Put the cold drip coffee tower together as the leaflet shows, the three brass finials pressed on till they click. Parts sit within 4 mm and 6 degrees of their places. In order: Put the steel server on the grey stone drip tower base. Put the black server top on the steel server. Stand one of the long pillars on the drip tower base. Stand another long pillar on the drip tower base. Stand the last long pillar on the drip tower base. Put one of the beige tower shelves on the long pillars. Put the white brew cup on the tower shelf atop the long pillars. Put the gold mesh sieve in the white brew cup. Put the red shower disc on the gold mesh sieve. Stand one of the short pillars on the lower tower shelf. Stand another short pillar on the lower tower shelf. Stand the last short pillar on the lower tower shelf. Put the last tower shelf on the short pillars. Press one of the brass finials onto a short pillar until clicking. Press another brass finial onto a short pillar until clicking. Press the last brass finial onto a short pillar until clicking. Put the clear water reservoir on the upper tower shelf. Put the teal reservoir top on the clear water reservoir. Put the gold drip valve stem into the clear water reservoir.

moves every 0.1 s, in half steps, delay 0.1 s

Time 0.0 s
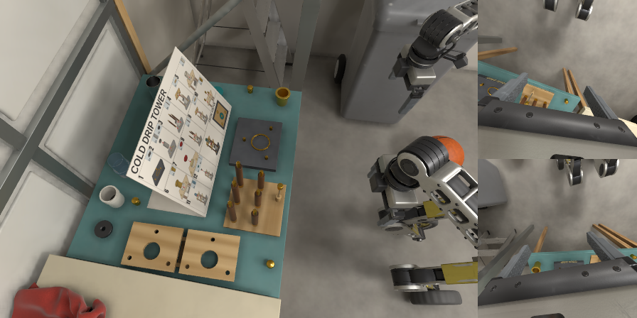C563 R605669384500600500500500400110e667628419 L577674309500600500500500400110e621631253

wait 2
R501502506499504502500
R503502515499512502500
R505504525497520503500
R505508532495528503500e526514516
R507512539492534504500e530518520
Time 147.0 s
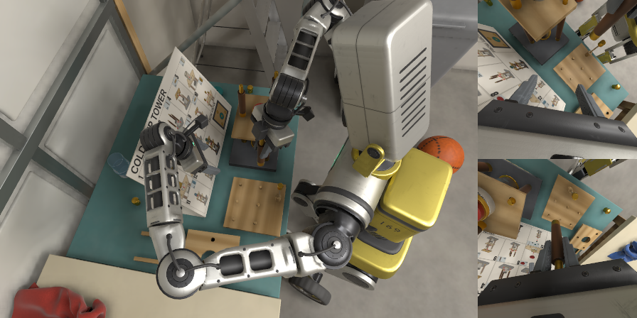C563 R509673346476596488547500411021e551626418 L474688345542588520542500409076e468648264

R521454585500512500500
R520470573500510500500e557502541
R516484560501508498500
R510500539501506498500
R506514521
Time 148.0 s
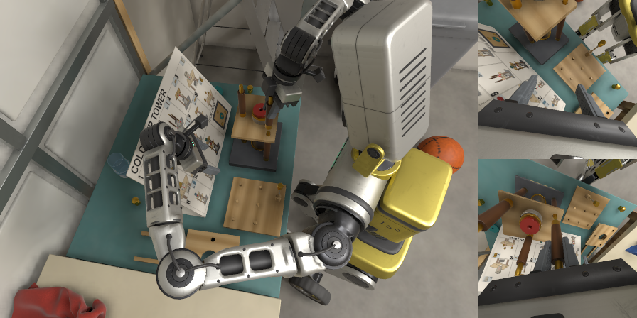C563 R515667369475596491535500406021e568629433 L474688345542588520542500409076e468648264

hold
hold
R500502500
R500506500
R500510500
R501512498
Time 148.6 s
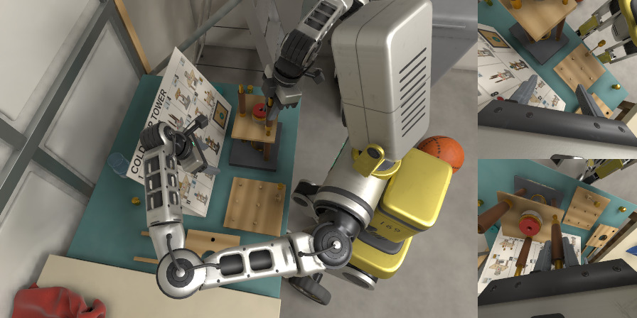C563 R515668369475596491535500406021e568629433 L474688345542588520542500409076e468648264

R501512498499500502500
R500510500
R502510501
R500512500
R500512500
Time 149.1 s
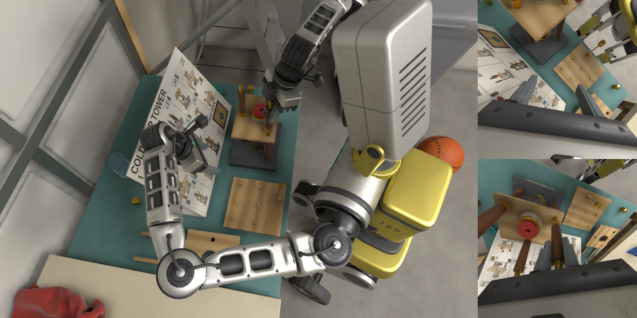C563 R515671369475596490535500406021e568631434 L474688345542588520542500409076e468648264

R500510500
R500510500
R500512500
R500512500
R500510500
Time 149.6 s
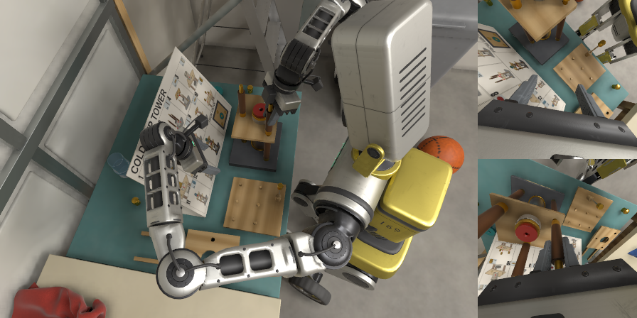C563 R515675369475596490535500406021e568632434 L474688345542588520542500409076e468648264

R500510500
R500512500e503498500
R500510500
hold
hold
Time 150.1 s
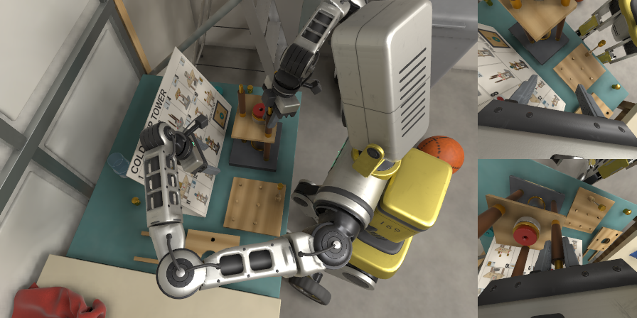C563 R515677369475596490535500406021e568633434 L474688345542588520542500409076e468648264

R500502500500500500523
hold
hold
hold
hold
R500486500 L499508492499504502500
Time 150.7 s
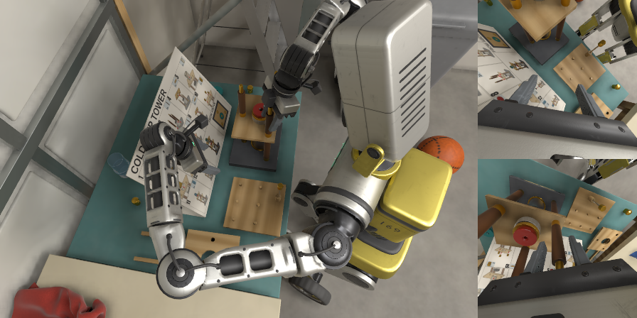C563 R515678369475596490535500406044e568633435 L474688345542588520542500409076e468648264

R500466500 L498518477499508502504
R500444500 L494532457499514504500
R498426499 L491548436498522509500
R502424501 L492558421497528510500
R506436502500502500500 L494562415495530512500
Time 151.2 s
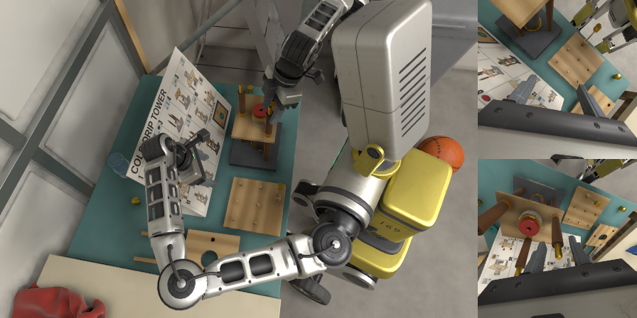C563 R515666369474596490535500406044e568629433 L473694336541590514532500405080e469651258

R521450506e521476496 L500562412497532513500
R540462512 L504562410497532513500
R558476514 L503562412497530513500
R571488514500502500500 L496562414498530512500
R566492508501504498500 L494560422500526510500
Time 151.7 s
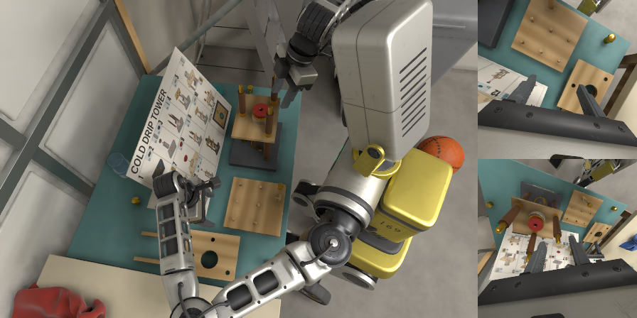C563 R523654371474596490535500406044e575624433 L473712312532595501503500400080e476658242

R548492501501506498500 L494560435499522507500
R525496497501506498500 L494554457499514504500
R508498499 L498544477500508503500
L498528493
L498514499
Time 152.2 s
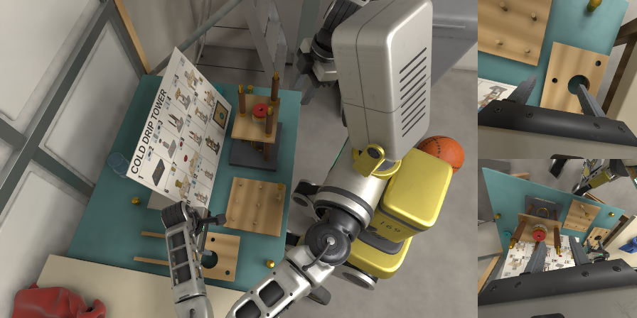C563 R534652372474596492531500405044e582623435 L472727297526597497486500401080e482662232

L500506500
hold
hold
L500518500e495498503
L500536500e494500508
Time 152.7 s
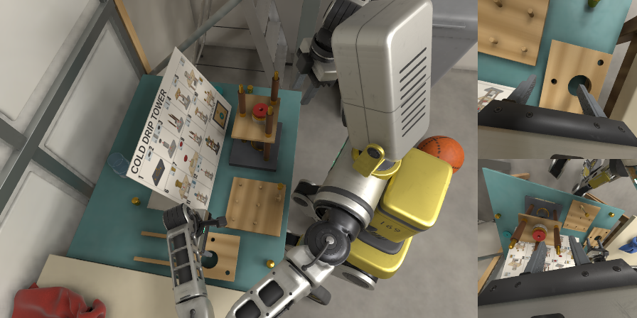C563 R534652372474596492531500405044e582623435 L472729297526597496485500401080e482663232

L499540502
L502536501
L502522501
hold
hold
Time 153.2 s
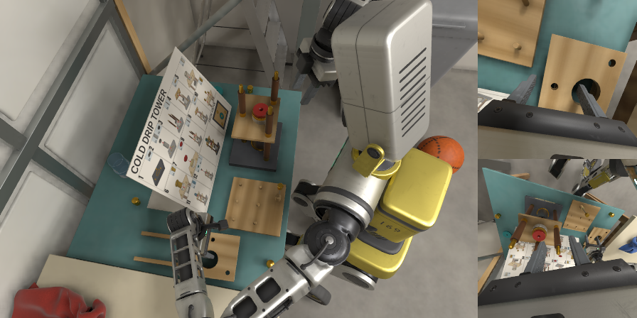C563 R534652372474596492531500405044e582623435 L472738297526597496485500401080e481664234

L500500500500498500460
L500500500500498500460
L500500500500500500460
L500500500500500500490
L500500500500500500490
L500500500500500500490
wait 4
R515490507499500502500 L500486500
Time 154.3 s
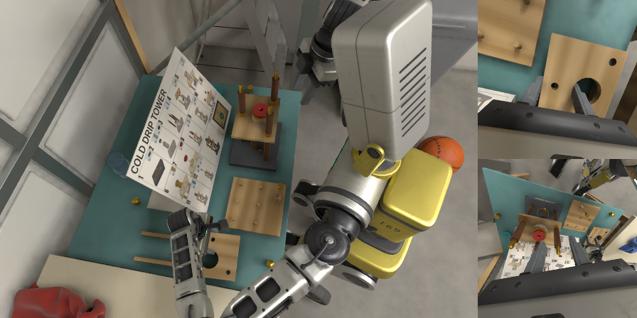C563 R534652372474596492531500405044e582623435 L472738297526597496486500401054e481664234

R533480514499498504500e538502510 L500470500
R554474519499494504500e554504513 L501452506500496500500
R566472520499492502500e557510516 L504440514500490500500
R557478513499490502500 L509424530500482500500
R539486503499490502500 L513412544498476499500
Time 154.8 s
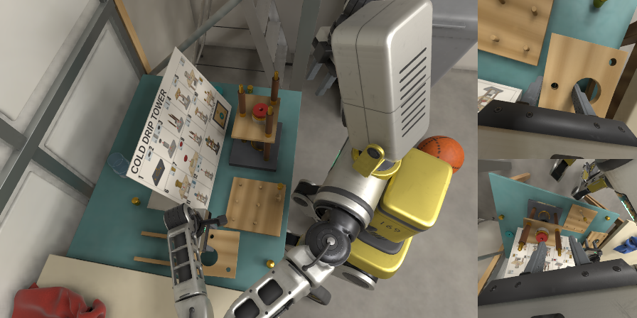C563 R545647375472596490534500406044e592625438 L472728298525597498490501401054e482662233

R518494500500494500500 L516410557498470499500
L518414564500466500500
L518420569500464500500
R500500500 L519422572500464500500e475462549
L519422572500464500500
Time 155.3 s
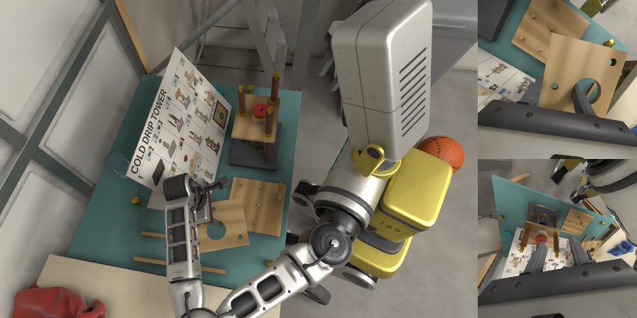C563 R550645376472595489538500408044e596626439 L476705314525597505519500402054e477656240

L520422570500464500500
L518422569501462498500
L517420571501462498500
L515418570500464500500e495446560
L514416568500464500500e500442560
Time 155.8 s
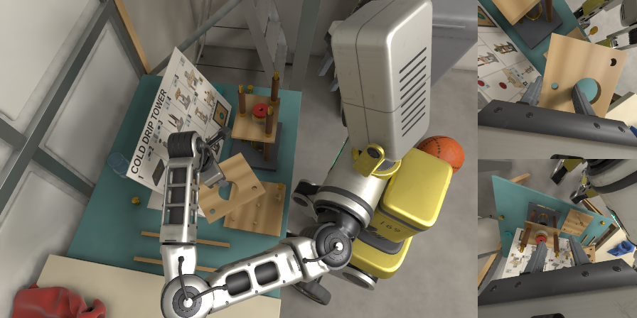C563 R550645376472595489538500408044e596626439 L481683333522597513552500414054e472644255

L512412564500464500500e506444559
L512414564500466500500e510446560
L516422572502466501500e516446565
L521432582502464501500e521446572
L527448590500464500500e525452577
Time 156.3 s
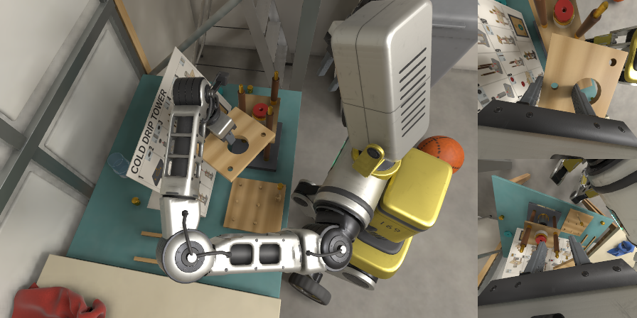C563 R550645376472595489538500408044e595626438 L485660352516597519577500436054e474629273

L532464596501464498500e530458584
L535476599501464498500
L535484596502466501500
L531494585502468501500
L524502569500472500500
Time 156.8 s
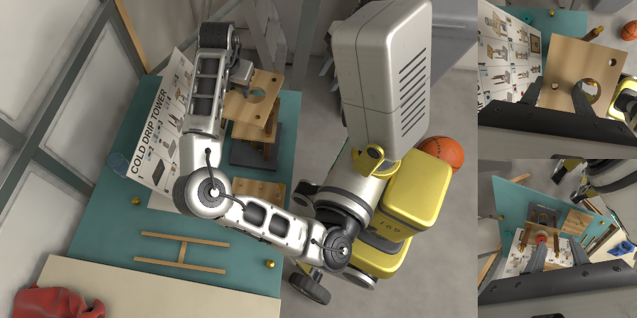C563 R550645376472595489538500408044e595626438 L494651378509597524594500466054e482618296

L514508543500480500500
L508514522502488501500
R501500498 L502518507503494500500
L500518500
L498514499
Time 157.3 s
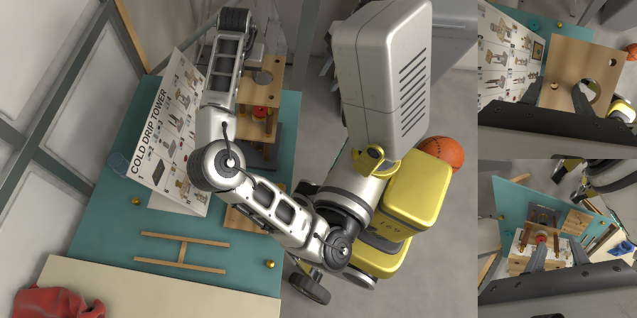C563 R550645376472595489538500408044e596626438 L498654389504597525598501482054e487617305

L500510500
hold
hold
L500500500
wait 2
L501504498
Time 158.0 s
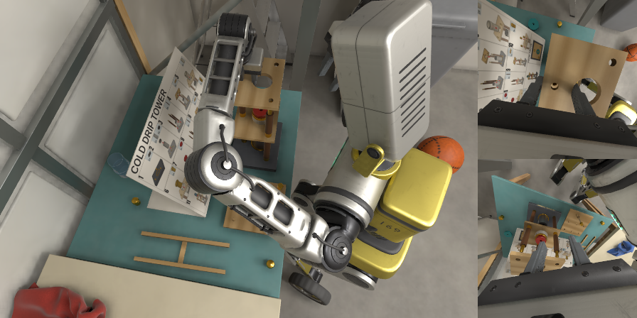C563 R550645376472595489538500408044e596626438 L498656389505597526598500482054e486618305

L501508498498502499500
L500510500
L500510500
L501510498
L501510498
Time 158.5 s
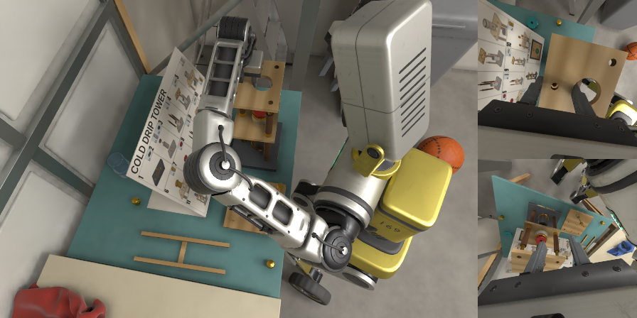C563 R550645376472595489538500408044e596626438 L498659389505597525598500481054e485619305

L500512500
L500512500
L500510500
L500510500
L500510500
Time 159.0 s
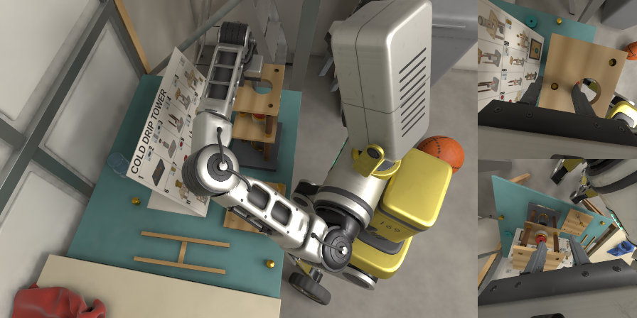C563 R550645376472595489538500408044e596626438 L498662389505597525598500481054e484620304

L500510500
L500510500
L500510500
L501510498
L501510498
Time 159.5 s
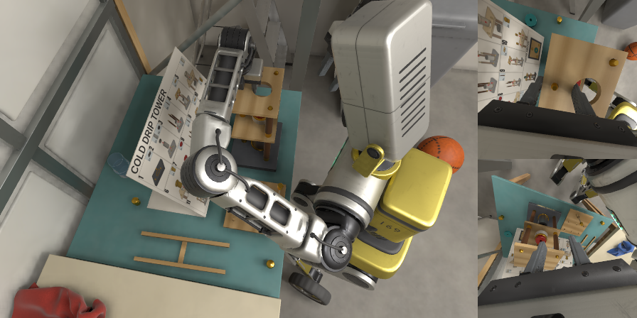C563 R550645376472595489538500408044e596626438 L498665389505597525598500481054e483621304

L500510500
L500508500
hold
hold
L500502500500500500517
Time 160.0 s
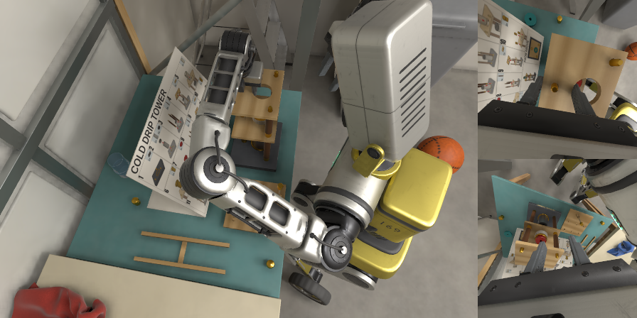C563 R550645376472595489538500408044e596626438 L498667388505597525598500481054e483621304

hold
hold
hold
L500498500
L500486500
L500472500
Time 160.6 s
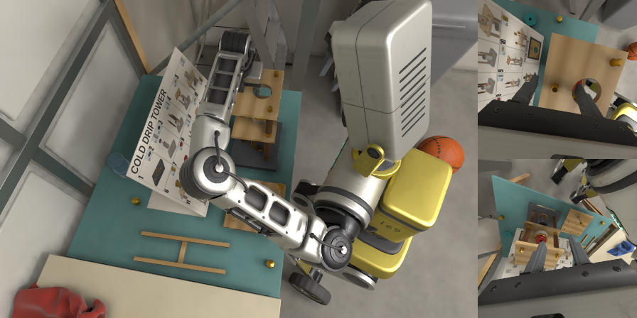C563 R550645376472595489538500408044e596626438 L498667388505597525598500481071e483621304

L502466501501506498500
L501466498503512500500e505488497
L501460493506518499500e502490488
L501450486510526498500e495496481
L502452476511532496500
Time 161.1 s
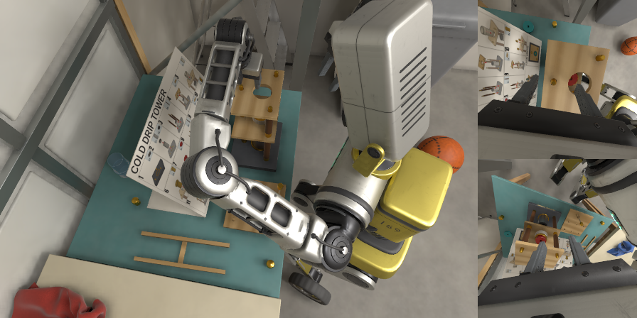C563 R550645376472595489538500408044e596626439 L498656387509596528596500471071e484619303

L501462464509536495500
L499482450509536495500
L499498438511536493500
L500514425509536492500
L500526415508536494481
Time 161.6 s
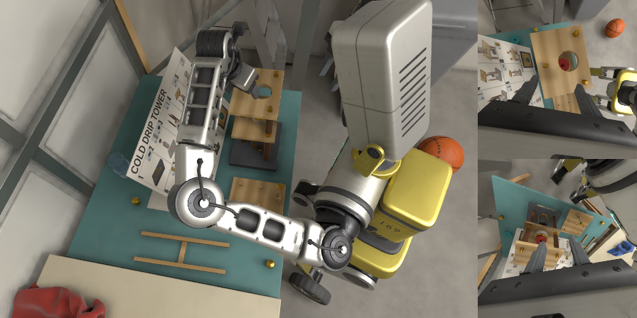C563 R550645376472595488538500408044e596626439 L498650374523592532580500441071e478623291

L501540408506534492500
L502550403508534491500e477556411
L506556404506536489500e486556413
L509560407506536489500
L513566412505536488500
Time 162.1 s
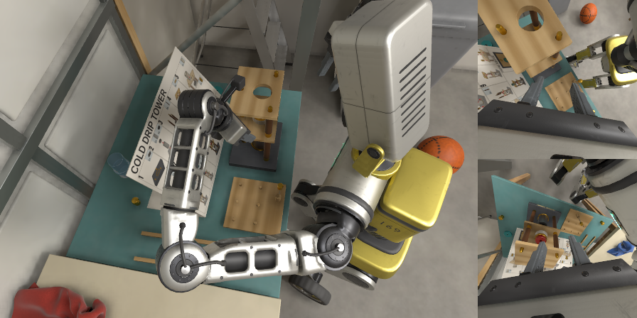C563 R550645376472595488538500408044e596626439 L499663349541587528557500418052e471637268

L517570416505536488500
L522574420503536490500
L522576422502536488500
L524578424503536487500
L525578425503536487500
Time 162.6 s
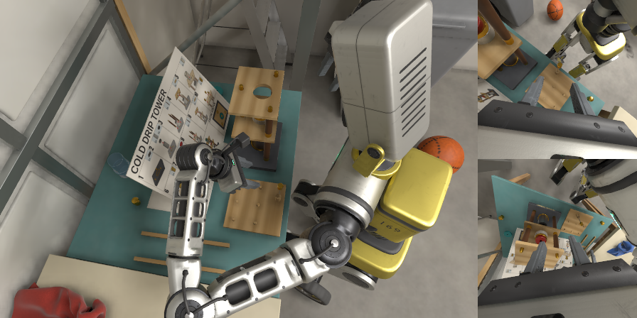C563 R550645376472595488538500408044e596626439 L505683327557581515526500403052e472654249

L526576423500536487500e521532458
L524572424499536489500e522522461
L522566422499536489500
L521562421499536489500
L519558420499536489500
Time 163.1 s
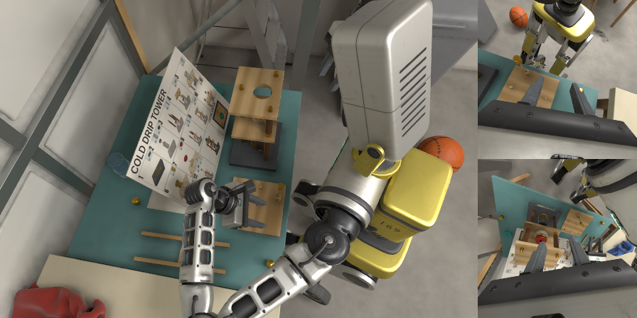C563 R550645376472595488538500408044e596626439 L511702305568573495492500400052e478663237

L517556419498536490500
L516556420496536492500
L514556423496534492500
L509556438496528492500
L508552455497522495500
